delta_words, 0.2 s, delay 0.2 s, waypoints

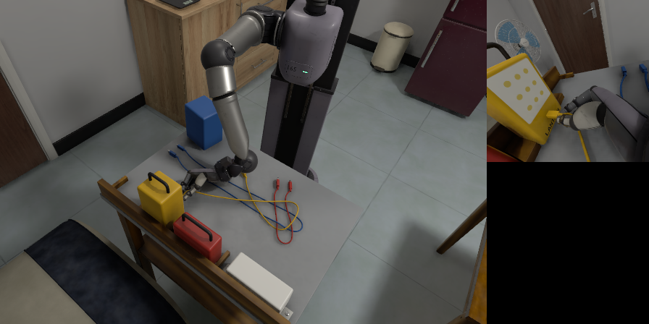R -115 752 556, -51 36 -78, -79 15 59, 0, tips 12 33 105, 13 48 106, 5 37 61, -8 34 55. Base. Camera 788, 5 73 68, 100 -7 0

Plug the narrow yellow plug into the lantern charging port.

R left 1 near 1 open 8t500491499i499507499m500500500r500500500 B500500500
